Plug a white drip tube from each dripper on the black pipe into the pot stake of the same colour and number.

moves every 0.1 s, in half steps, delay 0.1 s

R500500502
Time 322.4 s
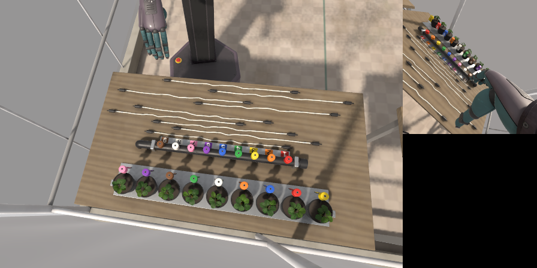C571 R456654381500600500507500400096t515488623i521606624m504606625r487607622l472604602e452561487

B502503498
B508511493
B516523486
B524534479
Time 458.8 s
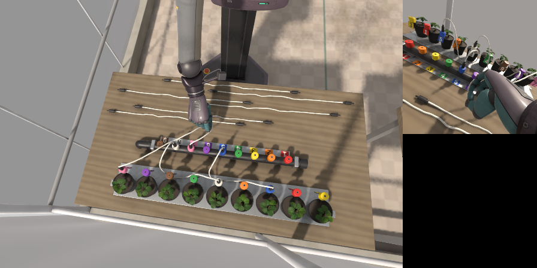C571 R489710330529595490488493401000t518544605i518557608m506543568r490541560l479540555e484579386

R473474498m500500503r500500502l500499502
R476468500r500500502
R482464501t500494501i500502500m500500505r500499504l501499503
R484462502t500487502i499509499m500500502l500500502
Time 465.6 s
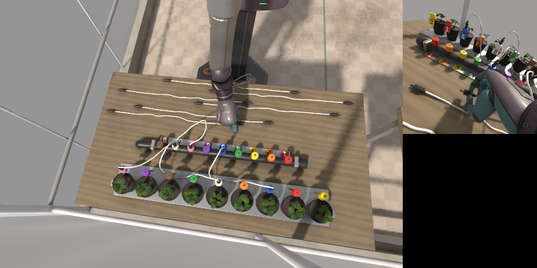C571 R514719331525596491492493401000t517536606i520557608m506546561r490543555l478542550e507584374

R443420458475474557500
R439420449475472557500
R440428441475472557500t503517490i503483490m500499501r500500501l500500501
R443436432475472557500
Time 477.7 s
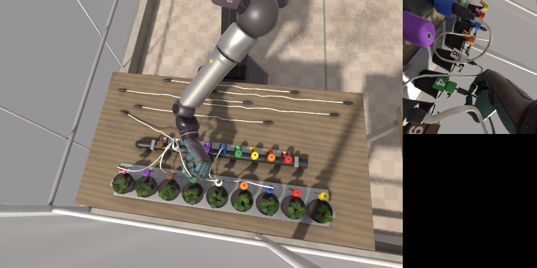C571 R474693274459528413589491455000t518536606i519553607m507544573r490541565l479540558e522614363

Ri502490494m500500497r500500497l501500497
R501502504m500500497r500500497
R501508504i502490494m500500497l501501498
R501514504t501511494m500500497r500500497l500500498
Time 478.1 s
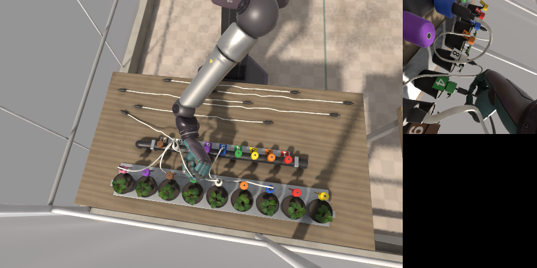C571 R474693274459528413589490455000t518537606i519552607m507544569r490540561l479540555e522615363

R501518504i502489493m500500497l500500498
R499518504m500500497r500501497l500500498
Rm500500497r500501497l500501498
Rm500500497l500501498
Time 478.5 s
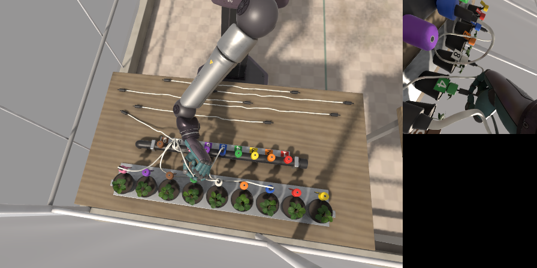C571 R474694274459528413589490455000t515539604i519553608m507544565r490541558l478540553e522616363

hold
Rt504509497m500501498r500501499l500501499
hold
R495512505
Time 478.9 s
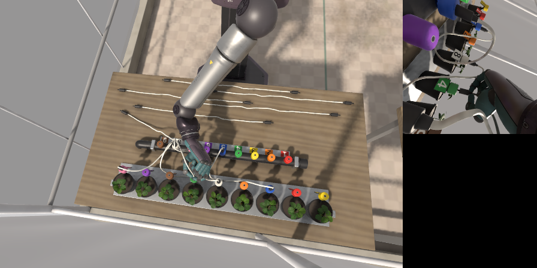C571 R474694274459528413589490455000t515539603i519553608m507545563r490542556l478542551e521616363

R492514503500502502500r500501499
R492520503500514502500
R493526505500528502500
R495530507502538500500
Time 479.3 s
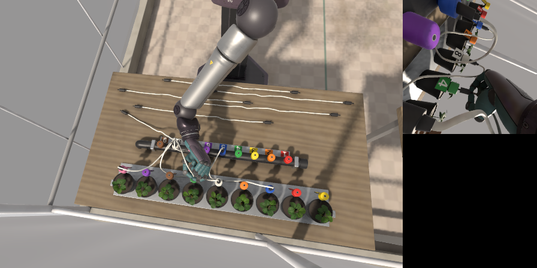C571 R473694273453527416586490449000t516541603i519552607m507545562r490543556l478542551e523616363

R497532509502544500500
R496534511502548502500
R496536511504546501500e549510502
R496536513504534501500
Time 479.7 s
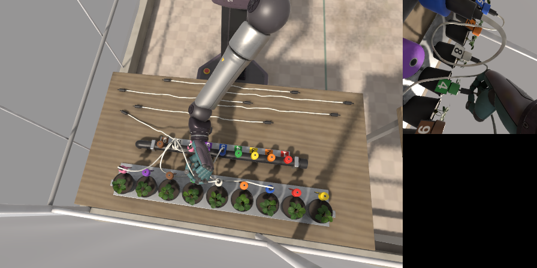C571 R473695274434527430570489429000t515541604i519552607m507545562r490543556l478542551e530613364

hold
Rt505509496i502489494
hold
hold
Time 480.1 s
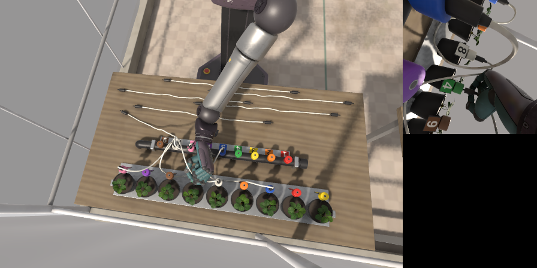C571 R471697274428527436564490424000t515540606i520550608m507545561r490543556l478542551e532614364

Rt504511494i502488491
hold
hold
hold
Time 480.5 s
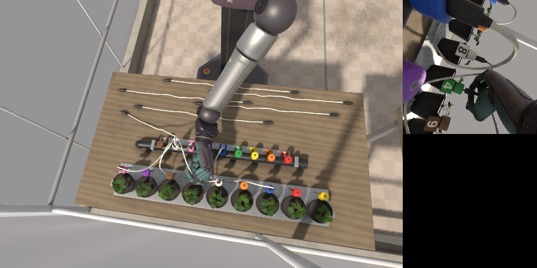C571 R471697274428527436564490424000t515541606i520550608m507545561r490543556l478542551e532614364

R509516509
R516514510
R518514509
hold
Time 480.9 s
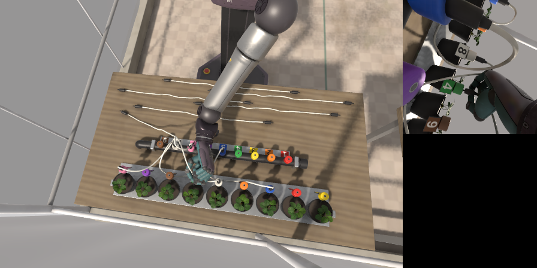C571 R472697274428527436564490424000t514540606i520550609m507545561r490543556l478542551e533614364

R512514510
hold
hold
R512516510
R514518512502498500500
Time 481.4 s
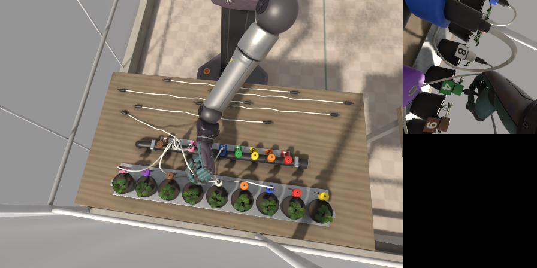C571 R472697274428527436564490424000t514541606i520550609m507545561r490543556l478542551e533614364

R514526514502486500500t505512493
R512534514502474500500
R511540517502462500500
R509544517504456499500
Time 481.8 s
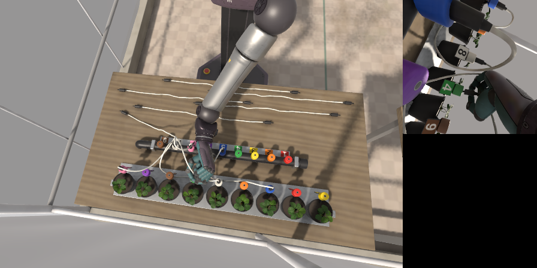C571 R473697274434526430571490430000t513541606i520550609m507546561r490543556l478542551e530616363

R507546517504452499500t506513493i503487489
R505548519506454499500
R505546519504468499500
hold
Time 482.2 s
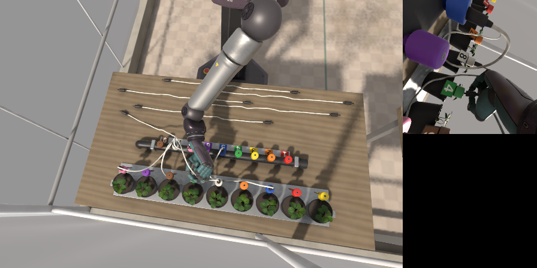C571 R475699273455527415587490451000t509539608i519550610m507546561r490543556l478542551e522621362

Rt510516490
hold
hold
R500520524
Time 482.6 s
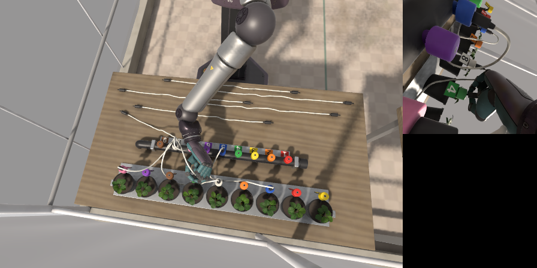C571 R475700273459526413589490455000t509540608i519550610m507545561r490543556l478542551e522621362

R498512527
R498510527
hold
hold
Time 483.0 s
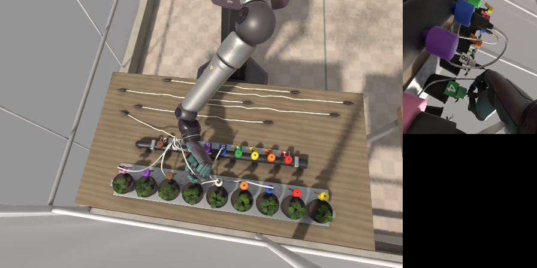C571 R475699274459527413589490455000t509540609i519551610m507545561r490543555l478542551e522620362

hold
R500516524
R498520527504502499500
R498530527504514499500
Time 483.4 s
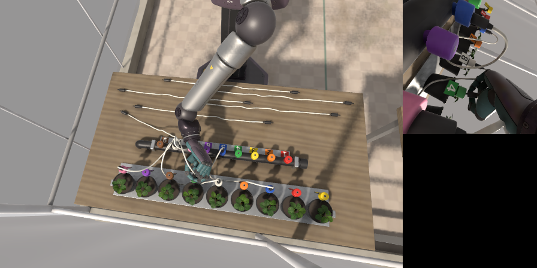C571 R474699274459526413589490455000t509540609i519551611m507545561r490543555l478542551e522620362

R498540527504526499500
R500546526504538499500
R500552526506544499500
R500556526506548501500
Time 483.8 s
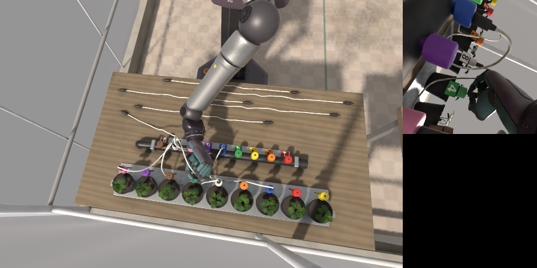C571 R474700275444525421579489440000t508541609i519553611m507545561r490543555l478542551e526619363

R498558527508548501500
R498558527508534501500
hold
R500550528506508499500
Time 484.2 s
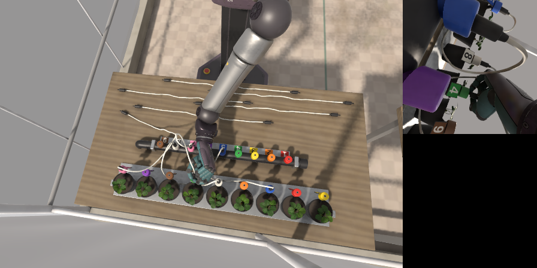C571 R473701275429525434566489426000t506541609i519553610m507546560r490543555l478542551e531618363

hold
hold
hold
hold
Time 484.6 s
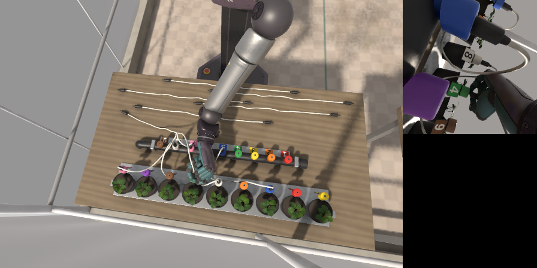C571 R473701275428525435564488424000t506541609i519553611m507546561r490543555l478542551e531618363

hold
hold
hold
R503534518
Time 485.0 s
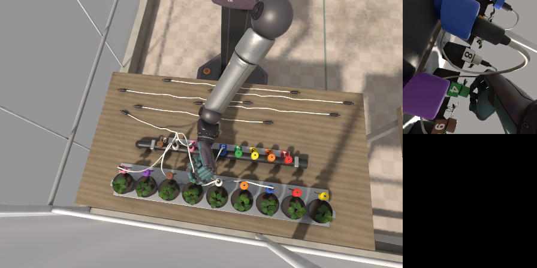C571 R473701275428525435564488424000t506541609i519553611m507546561r490543555l478542551e531618363

R502520512
R501510508
R501502506
R501500506t511509492i502491492r500499502l500499501
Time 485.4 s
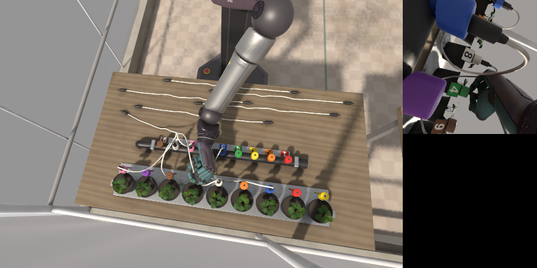C571 R472701275428527436564490424000t508540609i519551609m507545561r490543555l478542551e531616363

Rt508499496i500504497m499500506r500499504l501499503
Rt506490498i498514499m499498510r500498508l501497506
Rt507490499i498515500r500499505l501498507
Rt506493499i498513501m500499507
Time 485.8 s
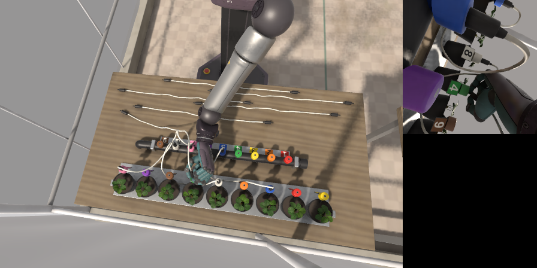C571 R473701276428527436564491424006t516531608i518561607m506544569r490541562l479539557e532616364

Rt503496498i499508500m500500505r500500502
Rt500499499m500500505l500500501
R498496502t499501499i499502500m500500503r500500502
R500482500502498500500i499500500m500500501r500500502
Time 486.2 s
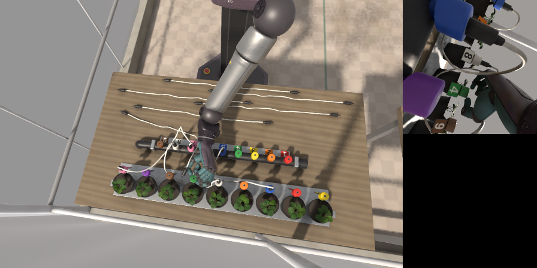C571 R473701276428527436564491424013t519528606i517569607m506543574r490541564l479539559e532616364

R500468498504496499500t499501500i499499500
R501456494506494499500i500498500
R501458496i500497500
R500470498504496497500
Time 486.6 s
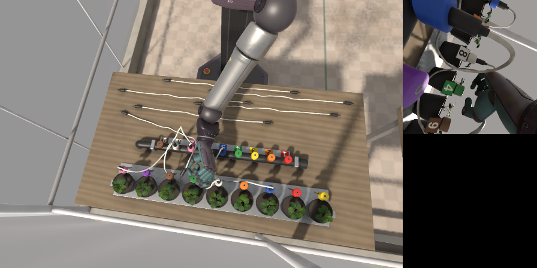C571 R473696275429529435566492425011t518529606i517567608m506543574r490541566l478539559e532610364

Ri500498500
Ri500498500
R498500502500500500500
Ri500499500
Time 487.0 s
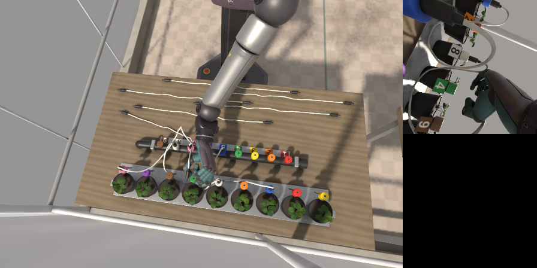C571 R473693274431530435567493426010t517529606i517565608m506543574r490541566l478539559e531608365

hold
hold
R499494506
R500486510
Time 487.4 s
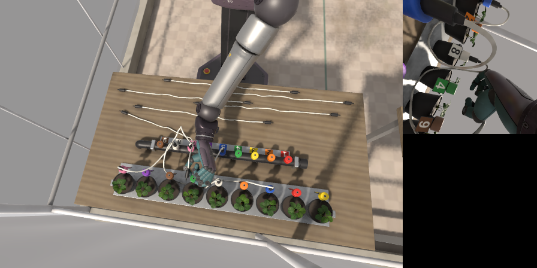C571 R473693274430530435567493426010t517529606i518565608m506543574r490541566l478539559e532608365

R501478516
R503474520
R503472522
R504474524
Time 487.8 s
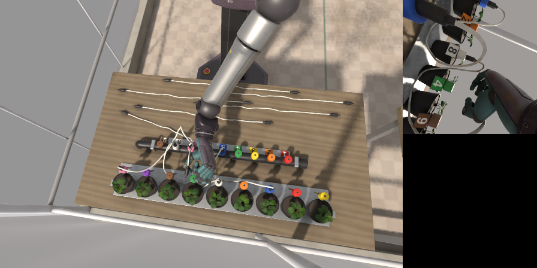C571 R474689277431530435567493426010t517529606i518565608m506543574r490541566l478539559e533604366

R502472524
R504474526
R504476526
R507478529
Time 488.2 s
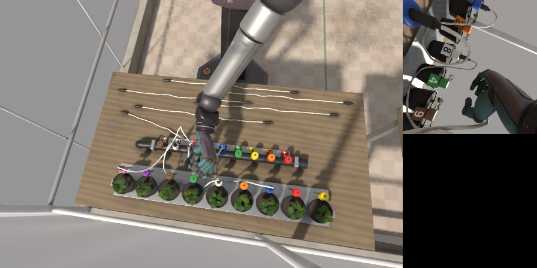C571 R474685281431530435567493426010t517529606i518565608m506543574r490541566l478539559e534599368

R510478535
R514478540
R515480544
R515482546
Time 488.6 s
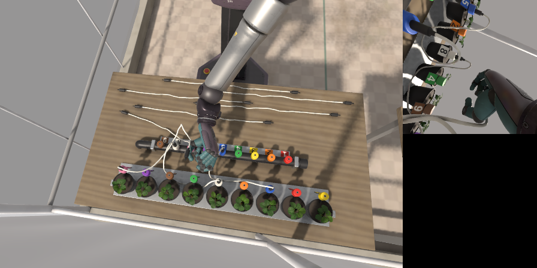C571 R476682286431530435567493426010t517529606i518565608m506543574r490541566l478539559e537594370

R517484546
R520486548
R518488548
R518490548
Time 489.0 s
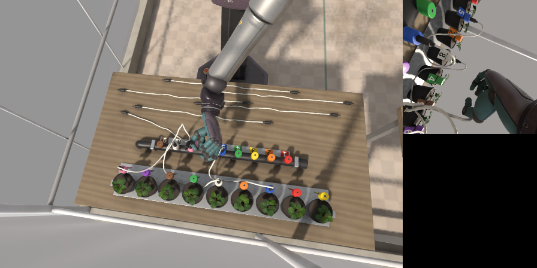C571 R480679294431530435567493426010t517529606i518565608m506543574r490541566l478539559e540589372

R518492548e526488512
R520494548e522492511
R520498549
R520502549
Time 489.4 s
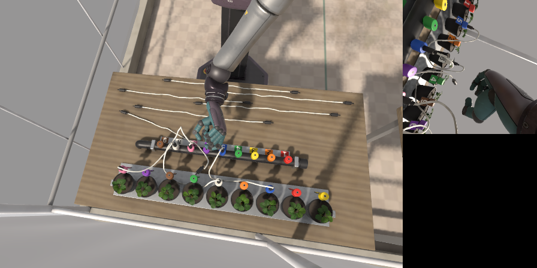C571 R483678302431530435567493426010t517529606i518565608m506543574r490541566l478539559e543587374

R520504548
R522506547
R520508548
R520508548
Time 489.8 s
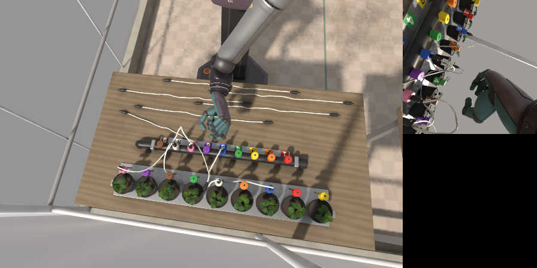C571 R487679310430530435567493426010t517529606i518565608m506543574r490541566l478539559e546586376

R519508542
R516506538
R513504530
R508504525
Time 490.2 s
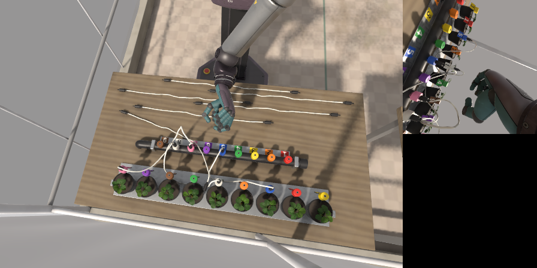C571 R491681318430530435567493426010t517529606i518565608m506543574r490541566l478539559e548586376

hold
hold
hold
hold
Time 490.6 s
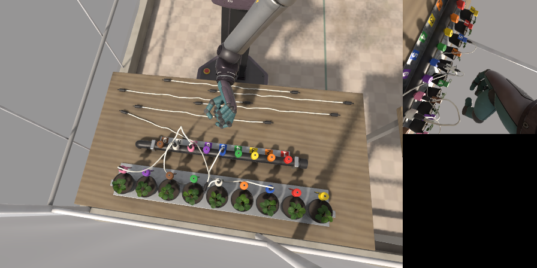C571 R491681319430530435567493426010t517529606i518565608m506543574r490541566l478539559e549587376

R501500522
R505504542
R500512563499502496500
R489522569500506488500
